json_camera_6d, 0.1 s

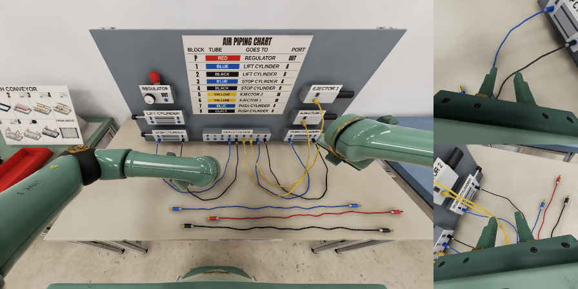R 379 31 447, 55 22 81, 57 61 -55, 34. L -151 117 563, -56 22 80, 56 -61 56, 34. Base. Head 0 47. Camera 1386, 0 -68 -73
{"right": {"position": [0.379, 0.031, 0.447], "rotation": [0.611, -0.763, -0.210, 0.571, 0.608, -0.552], "gripper": 0.034}, "left": {"position": [-0.151, 0.117, 0.563], "rotation": [-0.611, -0.761, -0.218, 0.559, -0.611, 0.561], "gripper": 0.034}, "base": [0.000, 0.000, 0.000], "head": [0.001, 0.822]}

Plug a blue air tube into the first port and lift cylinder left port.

{"right": {"position": [0.418, 0.069, 0.461], "rotation": [0.663, -0.698, -0.271, 0.450, 0.661, -0.600], "gripper": 0.034}, "left": {"position": [-0.150, 0.137, 0.548], "rotation": [-0.666, -0.693, -0.275, 0.430, -0.658, 0.618], "gripper": 0.034}, "base": [0.000, 0.000, 0.000], "head": [0.001, 0.821]}
